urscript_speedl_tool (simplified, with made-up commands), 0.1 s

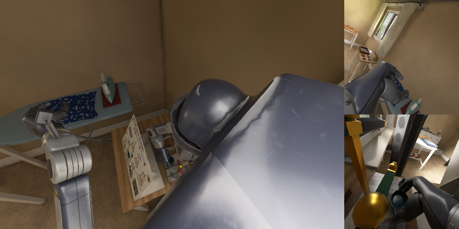R -17 854 287, 31 95 2, 6 0 -100, 50, tips 15 13 124, 24 78 125, 6 78 125, -10 43 56, -22 42 51. L -369 312 282, -17 23 96, 98 15 13, 19, tips 15 -23 125, 15 -71 126, 6 -43 75, -10 -41 66, -22 -39 59. Base. Head -60 52. Camera 1666, 0 79 61, 100 0 0

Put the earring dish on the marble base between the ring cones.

right: speedl(in_tool([-0.032, 0.008, 0.053, 0.00, 0.00, 0.00]), a=5)
right: rq_move(163)
right: set_thumb([0.000, 0.000, 0.000])
right: set_index([0.000, 0.000, 0.000])
right: set_middle([0.000, 0.000, 0.000])
right: set_ring([0.000, 0.000, 0.000])
right: set_little([0.000, 0.000, 0.000])
left: speedl(in_tool([0.000, 0.000, 0.000, 0.00, 0.00, 0.00]), a=5)
left: rq_move(203)
left: set_thumb([0.000, 0.000, 0.000])
left: set_index([0.000, 0.000, 0.000])
left: set_middle([0.000, 0.000, 0.000])
left: set_ring([0.000, 0.000, 0.000])
left: set_little([0.000, 0.000, 0.000])
set_base([0.000, 0.000, 0.00])
set_head([0.00, 0.00])
